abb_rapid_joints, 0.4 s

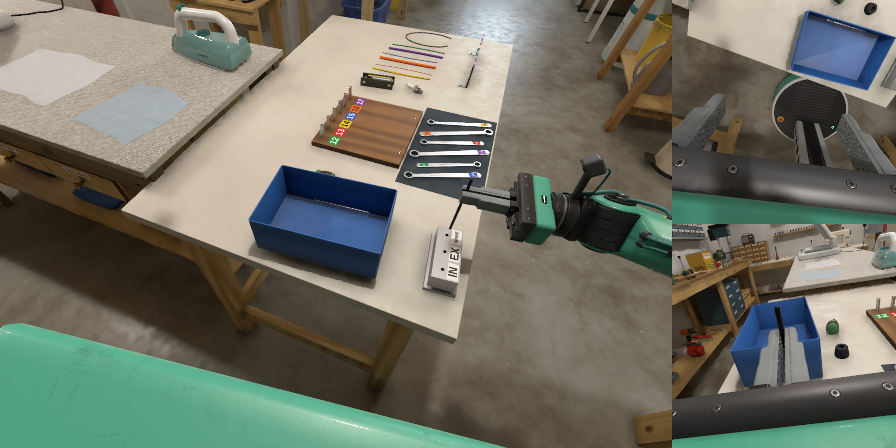R joints 74 59 -96 107 7 38 -117, 541 -114 960, 7 100 0, 100 -7 1, 3. L joints 137 49 -104 95 123 -109 48, 510 290 1256, 0 0 -100, 0 -100 0, 110. Torso joints 575. Camera 128 17 1359, 60 14 -79, 22 -97 0
T_ROB_R: MoveAbsJ [73.6,59.0,-95.7,107.2,7.0,38.3,-117.1], vmax, fine, tool0;
T_ROB_R: g_MoveTo 3.4;
T_ROB_L: MoveAbsJ [137.2,48.7,-104.1,95.5,123.0,-108.8,48.4], vmax, fine, tool0;
T_ROB_L: g_MoveTo 110.0;
Set_torso [575.1];

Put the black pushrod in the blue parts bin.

T_ROB_R: MoveAbsJ [79.8,58.4,-100.1,108.9,4.4,34.6,-112.1], vmax, fine, tool0;
T_ROB_R: g_MoveTo 0.0;
T_ROB_L: MoveAbsJ [137.2,48.8,-104.1,95.5,123.0,-108.8,48.4], vmax, fine, tool0;
